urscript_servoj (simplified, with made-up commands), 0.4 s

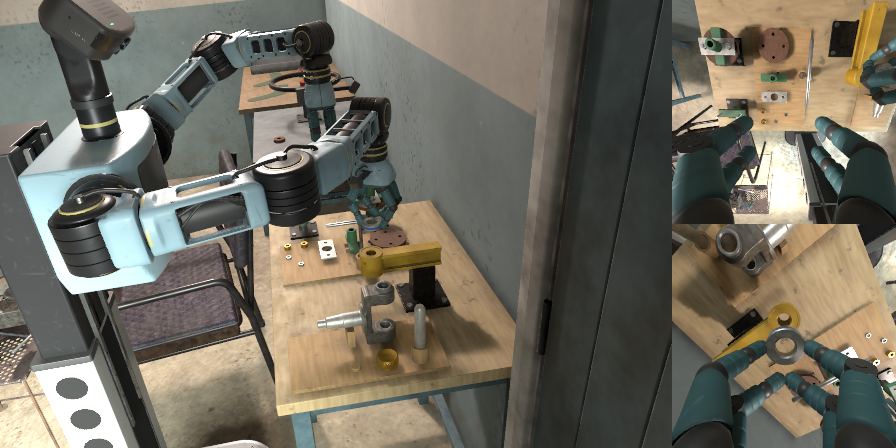R joints 93 0 -88 58 -89 93 96, 530 39 205, 0 0 -100, -80 60 0, 34, tips 19 -24 131, 19 27 131, -19 8 126, -19 -6 126. L joints 126 49 -107 101 -66 96 -43, 456 216 326, 0 -1 -100, -3 -100 1, 63, tips 19 40 131, 19 -40 131, -19 -40 131, -19 40 131. Torso joints 724. Base. Camera 325 -910 715, 11 87 -47, 98 -17 -9
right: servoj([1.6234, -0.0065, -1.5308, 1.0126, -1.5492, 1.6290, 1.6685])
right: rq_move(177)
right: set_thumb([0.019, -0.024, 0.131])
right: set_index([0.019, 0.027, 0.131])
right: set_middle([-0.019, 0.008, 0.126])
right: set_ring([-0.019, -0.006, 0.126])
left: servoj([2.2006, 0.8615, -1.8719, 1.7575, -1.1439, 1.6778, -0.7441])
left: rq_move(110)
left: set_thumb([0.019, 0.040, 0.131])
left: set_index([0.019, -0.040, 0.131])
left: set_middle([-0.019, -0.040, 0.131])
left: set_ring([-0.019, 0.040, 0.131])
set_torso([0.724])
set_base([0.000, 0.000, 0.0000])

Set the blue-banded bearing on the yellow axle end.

right: servoj([1.5605, 0.0640, -1.5680, 1.1244, -1.5830, 1.5659, 1.7082])
right: rq_move(210)
right: set_thumb([0.019, -0.011, 0.127])
right: set_index([0.019, 0.006, 0.125])
right: set_middle([-0.019, 0.005, 0.125])
right: set_ring([-0.019, -0.005, 0.125])
set_base([0.000, 0.000, -0.0002])
